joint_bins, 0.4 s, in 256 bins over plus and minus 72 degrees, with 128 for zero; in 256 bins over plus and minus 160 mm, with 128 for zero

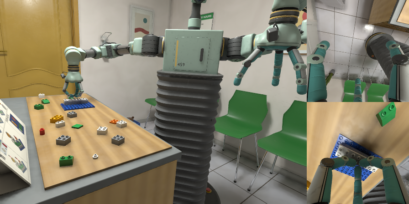R joints 98 123 -106 108 -127 99 -3, 128 -636 56, 0 0 -100, -74 67 0, 9, tips 0 -13 133, 11 6 132, -11 6 132. L joints 104 44 -87 102 -121 124 -74, 480 227 250, 0 0 -100, 0 -100 0, 142, tips 0 82 147, 71 -41 147, -71 -41 147. Torso joints 339. Base. Camera 1025 23 298, -95 -20 -23, -22 97 6

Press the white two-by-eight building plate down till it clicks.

131 127 119 124 129 120 130 17 128 128 128 128 128 128 128 128 128 128 128 128 128 128 128 128 255 128 128 128 128 128 128 128 128 128 128 128 128 128
